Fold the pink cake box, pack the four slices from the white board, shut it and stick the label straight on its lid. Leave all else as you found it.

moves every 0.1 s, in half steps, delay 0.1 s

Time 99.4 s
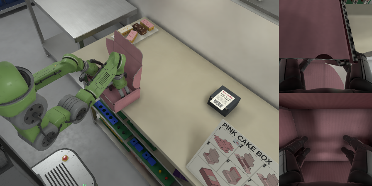C552 R477765459501600501435500576091t518447646i518553647m482553646r482447647e435706394 L453756493556570546436500577061t518533647i518456647m482467647r482533647e350728434

Lt500495500i500500499m500505500r500495500
Lt500494500i500500499m500506500r500495500
Lt500494500m500506500r500495500
Rr500499500 Lt500494500m500506500r500495500
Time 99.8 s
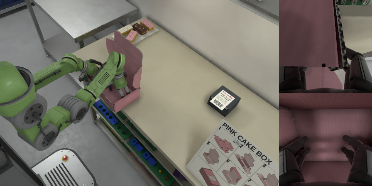C552 R477764459501600501435500576090t518447646i518553647m482553646r482447647e435706394 L453756493556569546436500577056t518526647i518454646m482473647r482527647e349728434

Lt500494500i500501501m500506500r500495500
Lt500494500m500501500r500495500
Lt500494499m500500499r500495500
Lt500494500r500495500
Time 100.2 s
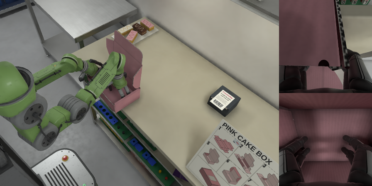C552 R477765459501600501435500576090t518447646i518553647m482553646r482447647e435706394 L453756493556569546437500577049t518519647i518454647m482474647r482521647e349728434

Lt500495500i500500499r500495500
Lt500496500i500500499r500495500
Lt500501500r500495500
Lt500501500i500501501r500495500
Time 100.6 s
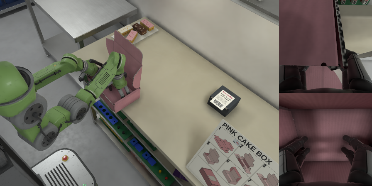C552 R477765459501600501435500576090t518447646i518553647m482553646r482447647e435706394 L453756493556569546436500577047t518516647i518452646m482474647r482516647e349728434

Lt500498499i500503500m500502499r500498499
Lt500488496i500518500m500516496r500485494
Lt500480491i500532495m500528489r500474486
L503502501t500476488i500538492m500533486r500468482
Lt500480489m500528487r500473484
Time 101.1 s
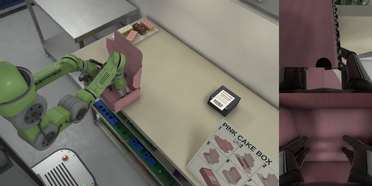C552 R477765459501600501435500576090t518447646i518553647m482553646r482446647e435706394 L452756494555570546436500577021t518509645i518472645m482482644r482509644e350728434

Lt500478489m500527487r500472484
Ri500503501 Li500515495m500526488r500472484
Li500512497
Ri500505501 Lt500485492i500499501m500521491r500479489
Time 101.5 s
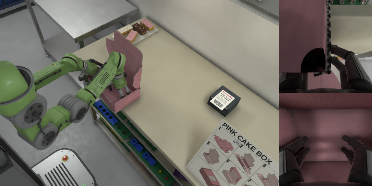C552 R477765459500600501435499576088t518447646i518551647m482553646r482445646e436706394 L452757494555570546436499577004t518505644i518485641m482486643r482505643e349728434

Rr500502501 L507502493t500488494i500495502m500517493r500483492
Ri500506500 L509506492t500490495i500492502m500514495r500486493
Rr500503501 L509510492t500492496i500492502m500512496r500488494
Ri500507500 L509512492i500497501m500510497r500489495
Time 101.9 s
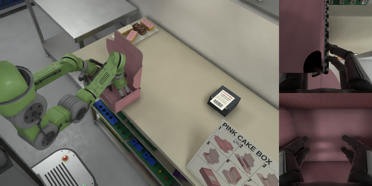C552 R477765459500600501435499576088t518447646i518551646m482553646r482445646e436706394 L452757494555569546436499577010t518506644i518480644m482486644r482506644e349728434

Rr500504501 L509516492t500493497i500499501m500509498r500490496
Ri500507501 L507520493i500499500m500508498r500490496
L507526493m500509497r500490495
Ri500508501r500504501 L507532493i500498500m500508497
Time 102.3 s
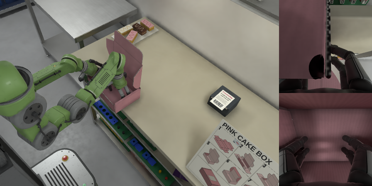C552 R477765459501600501435500576089t518447646i518552646m482553646r482445646e436706394 L452757494556569547436499577013t518507645i518477645m482486644r482507645e349728434

Rr500504501 L508534495t501493497
Rr500504501 L508534495r500490496
Rr500504501 L508536495
Rr500505501 L507538493i500499500m500507498
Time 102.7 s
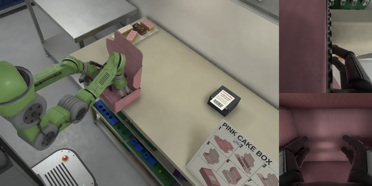C552 R477765459501600501435499576090t518447646i518552647m482553646r482446646e436706394 L452760494556569546436500577016t518507645i518476644m482487644r482507644e349729434

Ri500508500 L507544493
L506548494
hold
L507546496502500499500
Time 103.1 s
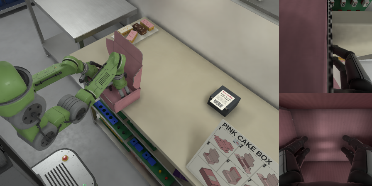C552 R477765459501600502435499576090t518447646i518552647m482553646r482446646e436706394 L452761494555570545437500577017t518508645i518475645m482487644r482508645e350728434

Ri500508500 L507544496
hold
hold
R498484497i500509500r500505501 L506526498502500499500t500490495i500502500m500508497r500487494
R498442497498500501500 L504510499t500489495i500504499m500510496r500485493
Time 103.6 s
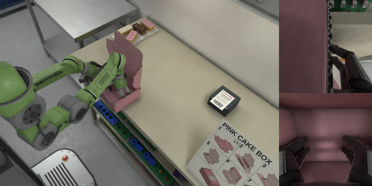C552 R477765458501600501435499576091t518447646i518554647m482553646r482447646e435706393 L452761494555571544437500578017t518508646i518475645m482487644r482508645e350728435

R499398498504500492500i500501500r500502501 L503502501t501489495
R492386491510502486500i500494500r500498500 L503498498502498496500i500503499m500512495
R491398479513502484500i500493500r500497499 L513498494502500496500m500514495
R500418467510502486500r500497499 L527498487502502496500t500492496
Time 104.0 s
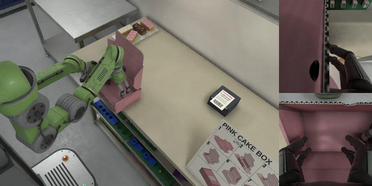C552 R476746457506600506436500577094t518447646i518557647m482553646r482450647e432701389 L454761494554572544437500578010t519505644i518479644m482484644r482505644e351728435

R514448452506500491500 L547498481501504497500t500495497m500516494r500488494
R528468444504500495500 L566498476499506498500i500501500r500487494
R533482438502500496500i500499500 L572500474500508500500m500517493
R535482436502500496500 L573500473500508500500
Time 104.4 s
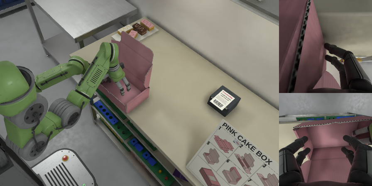C552 R480736448512599511436499577091t518447646i518554647m482553646r482447647e430701381 L464761490556571542440500580007t519502643i518479644m482484644r482505644e359728438

R530482437502498496500e497508471 L571498473499508498500
R529482438502498496500e498508472 L569498474499506498500t499498499i500499500m500515494r500489494
R529482438e499508477 L569498474500506500500t499499500i500496501m500513495r500491496e535498506
R530480440501500497500 L571498473500508500500t500498499i500499500m500515494r500489494e558482508
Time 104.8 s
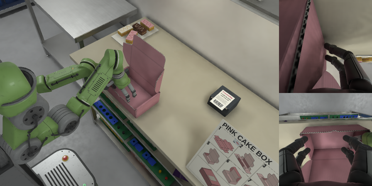C552 R487732436515598514435499576091t518447646i518553647m482553646r482447647e429702375 L479761485558571540443500582008t518503643i518479644m482484644r482505644e371727440

R530484440502500496500e502508482 L572498474500508500500t500499500i500497501m500513495r500491496e559478506
R531484439502500496500 L572498474499508498500t500497498i500501500m500515494r500489494e561480505
R530484440502500496500 L569498474499508498500t500496498i500502500m500516493r500487494
R528482444 L563498475i500503499
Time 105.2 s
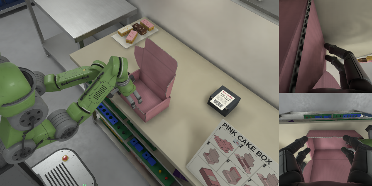C552 R494729423517597516435499576091t518447646i518553647m482553646r482447647e429703371 L495761480560571537448500585010t518503644i518477644m482484644r482505644e383723441

R516488463501500497500 L541498485500504500500r501487493
Lm501517492
Lt500499500i500497501m501515494r501490495
L496498501t500501501i500493502m501512496r501493497
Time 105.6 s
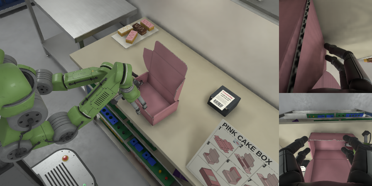C552 R497727417518597517435499576091t518447646i518553647m482553646r482447647e429703369 L502761477561571536450499587007t518502643i518479644m482485644r482505644e388721441

Lm501512496
Li500497501m501511496
L496498501r501492496
R497500499 L493498500r501492496
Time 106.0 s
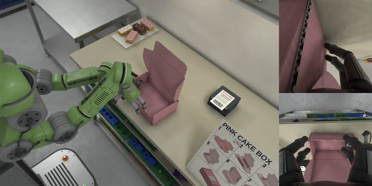C552 R497727417518597516435500576091t518447646i518553647m482553646r482447647e429703370 L502761477561571535450500587015t518504645i518473645m482485645r482506644e388721441

R496500501 Lm501511495r501492496
Lm501511495r501492496
Lm501511495r501492496
Lm501511496r501492496
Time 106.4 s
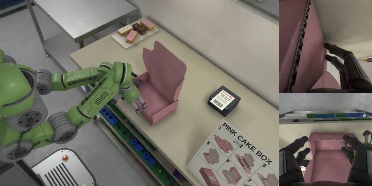C552 R497727417518597516435500576091t518447646i518553647m482553646r482447647e429703370 L501761477561571535450500587014t518504645i518473645m482485644r482506644e387721441

Rt500496500i500503500m500504500r500496500 Lm501507498r501494498
Rt500491500i500509500m500509500r500490500 Lm500502500r500499500
R497498502t500487501i500514500m500515500r500485500 L497486499496500505500t500501500i500499500m500499500r500501500
R491498508i500512500 L493452497485498524500t500502500i500498500m500499500r500501500
R485498514t500494500 L489416495473498546500t500503500i500497500m500498499r500502499
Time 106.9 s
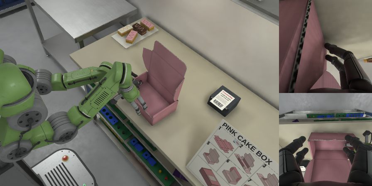C552 R497727418518597516435500576112t518436647i518564647m482564647r482436647e429703370 L501759477559574534450500587015t518504645i518473645m482483645r482507645e390718442

R483500518m500502500 L481394496465498559500t500503500i500496500m500498499r500503500
R484500523t500498500 L459396503466496558500t500510501i500493501m500493500r500511501
R482500524t500499500 L421422518478494539500t500519502i500487501m500486502r500518502
R479498523e500504507 L390454529489492519500t500521502i500487501m500485502r500519502
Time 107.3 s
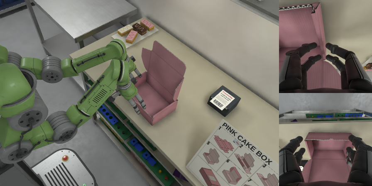C552 R494727422518597516435500576121t518432647i518568647m482568647r482432647e428703371 L495740476528595517448500585028t518511645i518468646m482479645r482513645e404700448

R477496523e500504507 L370472535494490509500t500515501i500491500m500490501r500514501e429526508
R475496524e501502509 L368472536496490505500i500498500m500496500e424526505
R479498523 L371478537498490504500i500502500m500501500e427524505
R482500524e502502506 L376478536499490506500i500504500m500503500e426512501
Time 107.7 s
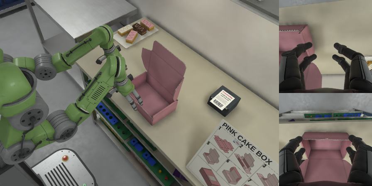C552 R490727427518597516435500576120t518432647i518568647m482568647r482432647e427703372 L470734483523596515443501582056t518530647i518458647m482467646r482529647e387706449

R484502523 L377480538499488506500i500504500r500501500
R484500523 L376478536499488506500i500504500m500501500
R483498521 L373478536498490504500i500505500
R483496518 L387480532498492504500i500505500
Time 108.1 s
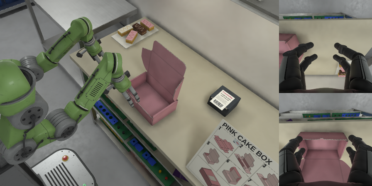C552 R487727432518597516435500576120t518432647i518568647m482568647r482432647e427703373 L445729491520597516437500578052t518530647i518462647m482469646r482530647e371707447

R488498510 L431488519i500505500
L474496505i500505500
hold
hold
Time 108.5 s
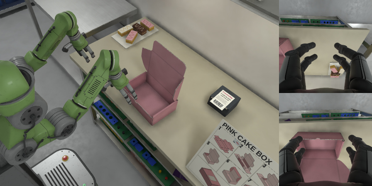C552 R485727434519597516435500576120t518432647i518568647m482568647r482432647e427703374 L433727494519597516435500576046t518530647i518468647m482469646r482530647e367706446

hold
hold
R496496498
R498496497 L494500499
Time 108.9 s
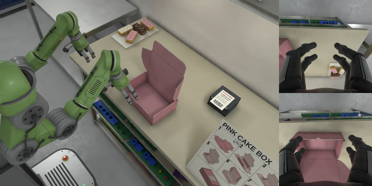C552 R485727434518597516435500576120t518432647i518568647m482568647r482432647e427703374 L433727494518597516435500576045t518530647i518469647m482469646r482530647e367706446

hold
L499500498
hold
hold
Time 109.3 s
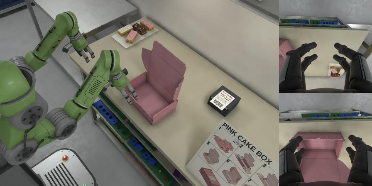C552 R485727433518597516435500576120t518432647i518568647m482568647r482432647e427703374 L433727494518597516435500576045t518530647i518469647m482469646r482530647e367706446

B500502497
B499505491
B498510482
B497515473
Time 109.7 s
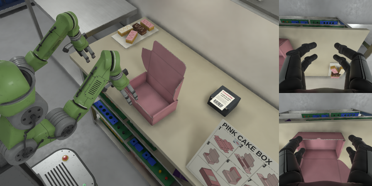C552 R485727432518597516436500577120t518432647i518568647m482568647r482432647e425703374 L434727494519597516436500577045t518530647i518469647m482469646r482530647e367706447

B497520463
B496524455
B495529448
B495533441
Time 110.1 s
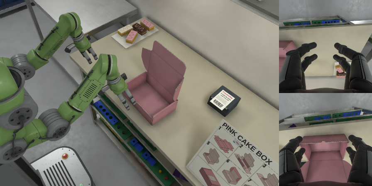C552 R483727424520597514445500583120t518432647i518568647m482568647r482432647e416703373 L439727491520597514445500583045t518530647i518469647m482469646r482530647e367706453

B495536434
B495539428
B494542423
B494544419
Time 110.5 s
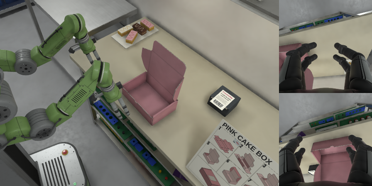C552 R477727412522597510462500592120t518432647i518568647m482568647r482432647e402703374 L447727486522597509462500592045t518530647i518469647m482469646r482530647e370706463

B494546416
B494547414
B494548413
B494548413
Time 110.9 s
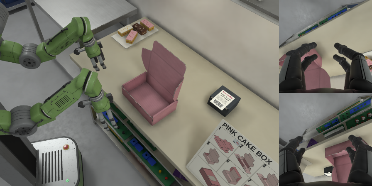C552 R467727397524597504485500599120t518432647i518568647m482568647r482432647e385703379 L455727477524597504485500599045t518530647i518469647m482469646r482530647e375706473

B494548414
B494546416
B494544418
B495543422
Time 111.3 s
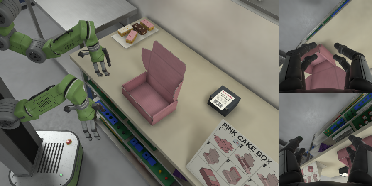C552 R454727386524597498509500600120t518432647i518568647m482568647r482432647e369703388 L461727466524597498509500600045t518530647i518469647m482469646r482530647e382706481

R499500498 B495540426
B495537432
B495534438
B495531445
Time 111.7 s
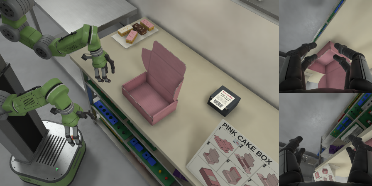C552 R441727380523597493530500596120t518432647i518568647m482568647r482432647e359703398 L464727456523597493530500595045t518530647i518469647m482469646r482530647e390706487

B496526452
B496521461
B497516469
B498512478
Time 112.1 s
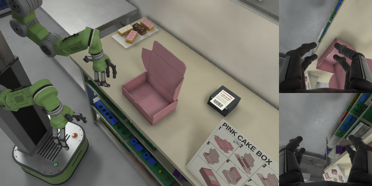C552 R432727377522597490542500591120t518432647i518568647m482568647r482432647e353703405 L465727450522597490542500591045t518530647i518469647m482469646r482530647e395706490

B499507487
hold
hold
hold
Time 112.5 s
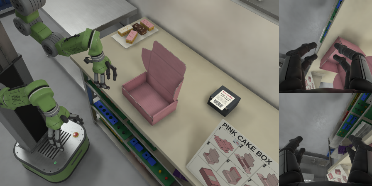C552 R430727376522597489545500589120t518432647i518568647m482568647r482432647e352703406 L465727448522597489545500589045t518530647i518469647m482469646r482530647e396706490

L541512530497502499500t500505500i500496500m500496500r500504500e516502506
L588526562493504497500t500510500i500491500m500490500r500510500
L615534580491504497500t500515500i500486500m500485500r500515500
L613532584491502497500t500517500i500482500m500482500r500518500
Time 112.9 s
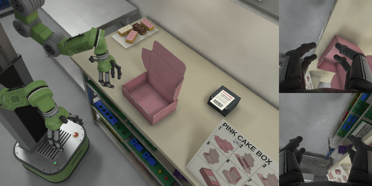C552 R429727376522597489545500589120t518432647i518568647m482568647r482432647e352703406 L476731455522597486546502589056t518537647i518464647m482464646r482536647e403707492

L587528589493498500500t500518500i500481500m500482500r500519500
L550520594497492502500t500517500i500481500m500481500r500519500
L493510603501480509500t500515500i500481500m500482500r500519500
L451500614505472516500t500512500
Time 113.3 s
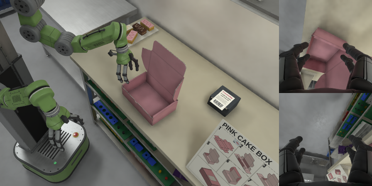C552 R430727376522597489545500589120t518432647i518568647m482568647r482432647e352703406 L492736473520596482544507590100t518558647i518442647m482442647r482558647e409708497

L446496622505468516500i500493499
L466498630505466511500
L488500637502464506500m500499500
L506500640500464500500
